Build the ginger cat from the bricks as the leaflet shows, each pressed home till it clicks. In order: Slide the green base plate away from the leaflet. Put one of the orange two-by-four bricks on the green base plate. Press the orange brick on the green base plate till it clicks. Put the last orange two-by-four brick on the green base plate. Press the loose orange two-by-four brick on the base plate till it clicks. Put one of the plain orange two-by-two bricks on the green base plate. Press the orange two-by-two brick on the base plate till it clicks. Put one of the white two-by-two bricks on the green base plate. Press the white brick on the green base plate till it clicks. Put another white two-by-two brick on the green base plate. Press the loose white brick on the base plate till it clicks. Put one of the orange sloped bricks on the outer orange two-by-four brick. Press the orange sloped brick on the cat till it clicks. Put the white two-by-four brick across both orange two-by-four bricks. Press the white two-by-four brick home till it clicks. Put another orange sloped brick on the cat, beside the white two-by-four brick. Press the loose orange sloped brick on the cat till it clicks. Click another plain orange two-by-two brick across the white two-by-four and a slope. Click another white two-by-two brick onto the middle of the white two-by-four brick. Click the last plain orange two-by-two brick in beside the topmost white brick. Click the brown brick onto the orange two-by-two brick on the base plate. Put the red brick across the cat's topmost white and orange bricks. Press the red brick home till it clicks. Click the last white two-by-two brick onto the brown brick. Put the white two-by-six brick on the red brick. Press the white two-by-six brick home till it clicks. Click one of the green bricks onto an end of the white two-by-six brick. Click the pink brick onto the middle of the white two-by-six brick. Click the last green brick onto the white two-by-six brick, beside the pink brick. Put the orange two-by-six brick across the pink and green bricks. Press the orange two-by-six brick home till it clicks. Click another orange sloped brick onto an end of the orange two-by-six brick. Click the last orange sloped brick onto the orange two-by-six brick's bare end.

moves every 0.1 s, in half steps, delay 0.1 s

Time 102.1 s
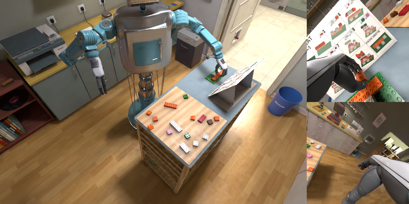C553 R434663402500600500526500404096t515488623i521606624m504606625e379661453 L632753513500600500434500575028t515475624i524433626m507433625e583694594

L564502583e481500515
L556514575e484508507
L545526562500498500500e488518497
L526534535e489524491
L509534512
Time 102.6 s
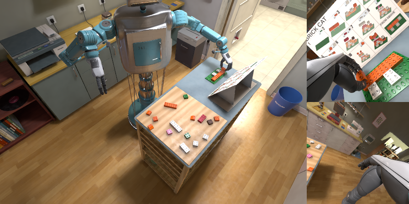C553 R434663402500600500526500404096t515488623i521606624m504606625e379661453 L647757532500600500433500574028t515475624i524433626m507433625e579693597

L500524500
hold
hold
hold
L498502502
L498504502
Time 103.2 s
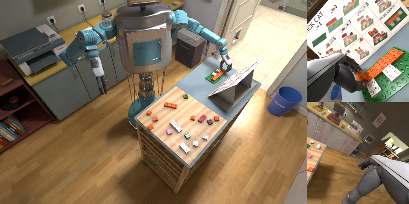C553 R434663402500600500526500404096t515488623i521606624m504606625e379661453 L647761533500600500433500574028t515475624i524433626m507433625e579696596

L498506502
L500506500
L500506500
L502504498
L500504500
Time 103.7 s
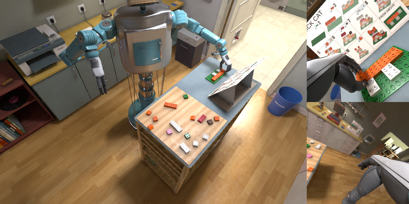C553 R434663402500600500526500404096t515488623i521606624m504606625e379661453 L647762533500600500433500574028t515475624i524433626m507433625e578697596

L500506500
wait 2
L500502500t500493499i500504499m499503499
L500498500t500498500i500501500m500501500
Lt500501500i500499500m500499500
L500498500t500501500
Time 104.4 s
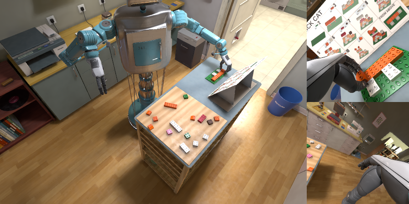C553 R434663402500600500526500404096t515488623i521606624m504606625e379661453 L647762533500600500433500574029t515476625i524433626m506433625e578697596

L500490500t500502500i500498500m500498500
L500480500t500502500i500497500m500497500
L502468498t500505500i500493500m500494500
L506460494500498500500t500509500i500489500m500489500
L523472479t500507500
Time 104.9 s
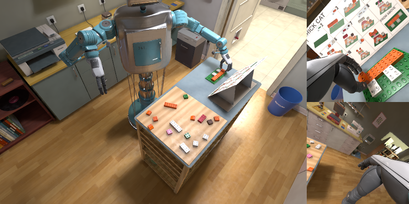C553 R434663402500600500526500404096t515488623i521606624m504606625e379661453 L648758533500600500433500574036t515479625i524429626m507429625e579695597

L538488468
L533502472
L517510485
L504516494
L500518498
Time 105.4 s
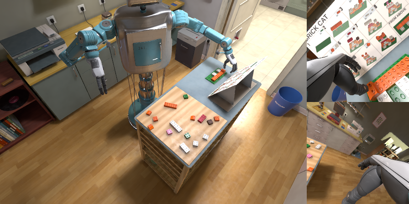C553 R434663402500600500526500404096t515488623i521606624m504606625e379661453 L654755527500600500432500573052t515486625i524420626m507420625e585694592

L500522500
L502522500
L500524500
L500526502
L500526502
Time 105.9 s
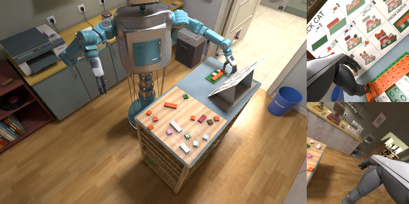C553 R434663402500600500526500404096t515488623i521606624m504606625e379661453 L654759526500600500432500573055t514489624i524420626m507420625e585696590

Lt501496500
Lt501495500
Lt502494500
Lt502493500
L496518506
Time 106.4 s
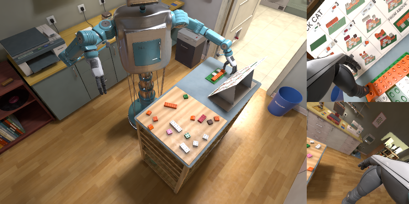C553 R434663402500600500526500404096t515488623i521606624m504606625e379661453 L654759526499600501432498574056t514490624i524420626m507420625e586696589

L496504506t502492501
L496488504
L498470502t502494501
L488462497498494498500t501500500
L469468488500486498500t499503500
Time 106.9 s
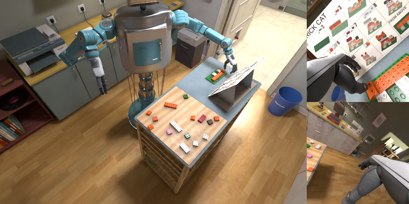C553 R434663402500600500526500404096t515488623i521606624m504606625e379661453 L654755527500600500432499573048t516482625i524420626m507420625e585695591

L459480482500476498500t499504500
L457490480500466500500
L459496480500462500500
L461498482500462500500
L461500484498462500500
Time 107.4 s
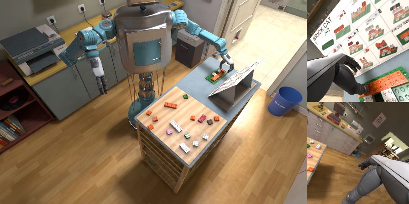C553 R434663402500600500526500404096t515488623i521606624m504606625e379661453 L643751522500600500415500552051t515486625i524420626m507420625e578701592

L463500484498462500500
L463500484500462500500
L463500482500462500500
L461500482500462500500e484534465
L461500482500462500500e486532463
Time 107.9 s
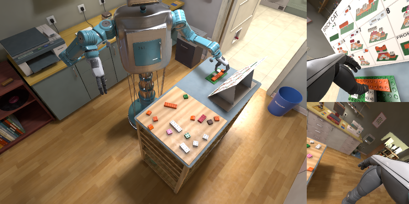C553 R434663402500600500526500404096t515488623i521606624m504606625e379661453 L633751518500600499402501519051t515486625i524420626m507420625e570712586

L461500484502464500500e486530461
L463500484502468502500
L471502488500478502500
L488502495500490500500
hold
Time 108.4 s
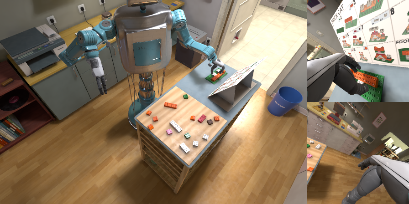C553 R434663402500600500526500404096t515488623i521606624m504606625e379661453 L624751514500600500400500492051t515486625i524420626m507420625e566719576

L500500500
hold
hold
B503496498
B508490494
B514483490
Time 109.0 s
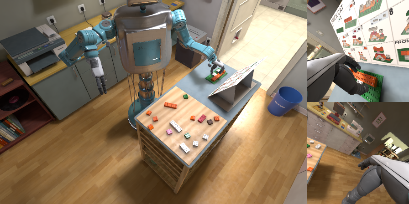C553 R433662402500600500526500403096t515488623i521606624m504606625e379661452 L623751513500600500400500492051t515486625i524420626m507420625e566719575

B520476486
B525470482
B530464479
B533459476
B536455473
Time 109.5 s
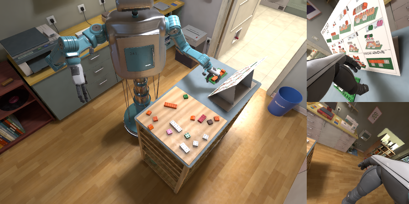C553 R412662388500600500519500402096t515488623i521606624m504606625e363661443 L609751486500600500400500499051t515486625i524420626m507420625e557719555

B539452471
B541450470
B542448470
B542447470
B541448469
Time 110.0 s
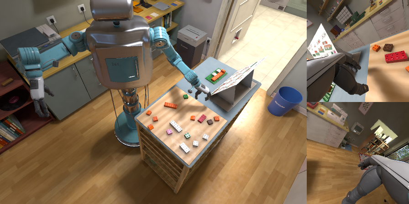C553 R373663368500600500508500400096t515488623i521606624m504606625e331661429 L580751443500600500401500511051t515486625i524420626m507420625e537719518

B540450470
B539452472
B536455474
B533459476
B529465479
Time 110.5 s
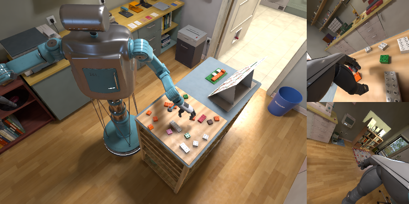C553 R333663354500600500497500400096t515488623i521606624m504606625e298661419 L548751405501600500402500522051t515486625i524420626m507420625e512719484

B524471482
B519477485
B514483490
B509489494
hold
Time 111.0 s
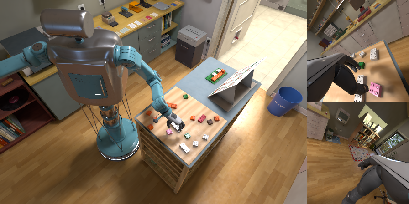C553 R312663348500600500491500400096t515488623i521606624m504606625e279661415 L529751387501600500404501527051t515486625i524420626m507420625e497719466

hold
hold
hold
hold
hold
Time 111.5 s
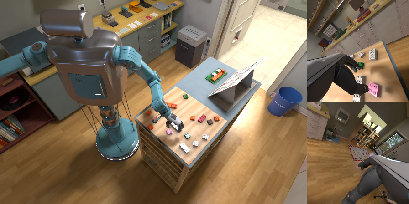C553 R312663348500600500491500400096t515488623i521606624m504606625e278661415 L529751387500600500404500527051t515486625i524420626m507420625e496719465

hold
L502500498500498500500
L509500485500490500500
L518500471500478500500
L526500461500470500500
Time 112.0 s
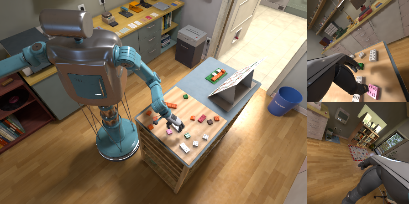C553 R312663348500600500491500400096t515488623i521606624m504606625e278661415 L530751385500600500403500522051t515486625i524420626m507420625e496720463

L530500456500464500500
L530498458500462500500
L528498458500460500500
L526500459500460500500
L526500459500462500500
